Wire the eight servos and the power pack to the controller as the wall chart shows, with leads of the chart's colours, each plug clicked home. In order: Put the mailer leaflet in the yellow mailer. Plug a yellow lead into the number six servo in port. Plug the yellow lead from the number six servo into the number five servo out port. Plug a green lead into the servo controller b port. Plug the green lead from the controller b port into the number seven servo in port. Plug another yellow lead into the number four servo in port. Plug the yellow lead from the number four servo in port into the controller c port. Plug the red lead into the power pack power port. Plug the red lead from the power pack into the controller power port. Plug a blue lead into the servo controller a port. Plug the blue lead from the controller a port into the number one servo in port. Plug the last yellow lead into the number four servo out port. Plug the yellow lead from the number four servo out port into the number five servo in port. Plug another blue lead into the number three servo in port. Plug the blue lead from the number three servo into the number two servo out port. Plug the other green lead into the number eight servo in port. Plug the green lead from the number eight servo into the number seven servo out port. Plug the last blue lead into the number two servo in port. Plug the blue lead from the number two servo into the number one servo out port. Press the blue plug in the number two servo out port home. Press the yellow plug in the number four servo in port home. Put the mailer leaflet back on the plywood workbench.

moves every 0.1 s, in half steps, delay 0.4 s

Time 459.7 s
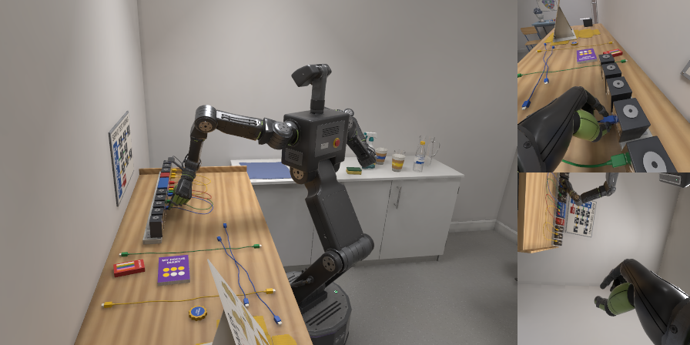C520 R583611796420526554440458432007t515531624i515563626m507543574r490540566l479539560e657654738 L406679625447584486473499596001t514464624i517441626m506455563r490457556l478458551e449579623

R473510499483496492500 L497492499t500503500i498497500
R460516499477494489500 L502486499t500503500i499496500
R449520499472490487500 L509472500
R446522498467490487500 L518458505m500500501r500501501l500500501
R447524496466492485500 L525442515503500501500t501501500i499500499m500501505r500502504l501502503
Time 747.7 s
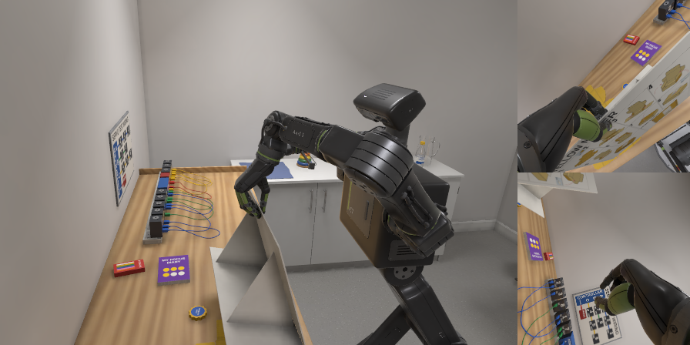C520 R503614597417554512455447428007t515531625i515562626m507544574r490540566l479539559e628593607 L500601460527596496596473505000t516463624i521451625m505452624r488454621l472451609e549547396

B500482500
B501478500
B501474500
B501470500
B500467500
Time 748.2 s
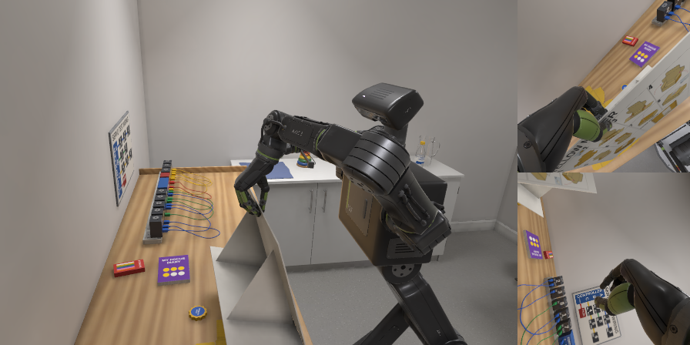C520 R502614602417554513455447428007t515531625i515562626m507544574r490540566l479539559e627593613 L500601465527596496596474505000t516463624i521451625m505452624r488454621l472451609e548547402

Li497522489m500509495 B500463500
B501460500
B501457500
B501454500
B501450501
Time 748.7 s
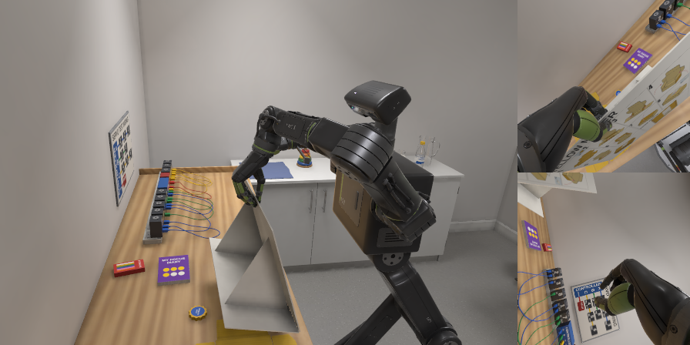C520 R500614615417554512455447428007t515531625i515562626m507544574r490540566l479539559e625593625 L497601478527596496596473505000t516463624i521451625m505452624r488454621l472451609e546547414

B501448500
B501446500
B501443500
B501441500
B501440500
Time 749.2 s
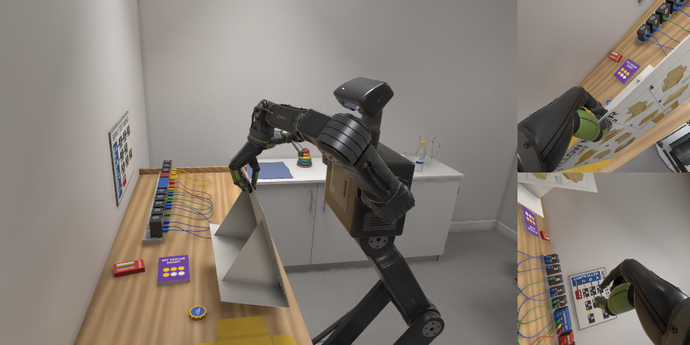C520 R496614641417554512455447428007t515531625i515562626m507544574r490540566l479539559e621593654 L494601504527596496596473505000t516464624i522451625m506452624r488454621l472451609e542547443

B501439500
Lm499509494r500501499 B501437500
B501436500
B501436501
Lt503470486m502507496 B501435501
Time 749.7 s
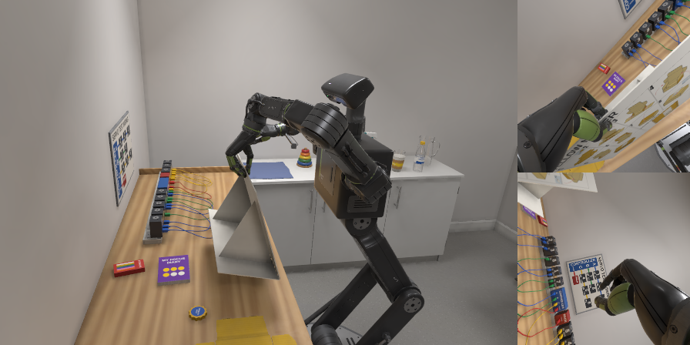C520 R492614673417554512455447428007t515531625i515562626m507544574r490540566l479539559e616593686 L489601536527596496596473505000t516464624i522451625m506452624r488454621l472451609e537547474

B501435500
B502435500
B502435500
B501436500
B501437500
